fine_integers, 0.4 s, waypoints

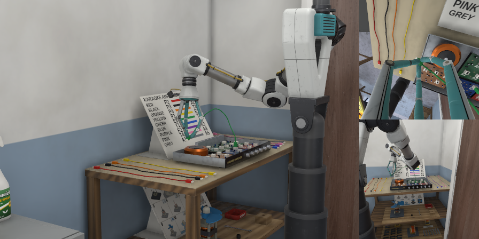R 562 -141 961, -10 19 -98, -25 -96 -16, 6, tips 0 -4 196, 10 5 199, -12 6 199. Base. Camera -606 1649 1345, 55 -82 -15, -83 -56 0
56201,-14140,96136,-29394,3628,1821,559,0,-377,19616,990,470,19937,-1150,575,19917,0,0,0

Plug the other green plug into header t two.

48188,-21639,97624,-28266,-4918,775,278,0,-176,19620,-1117,78,19139,949,76,19116,-9,6,0
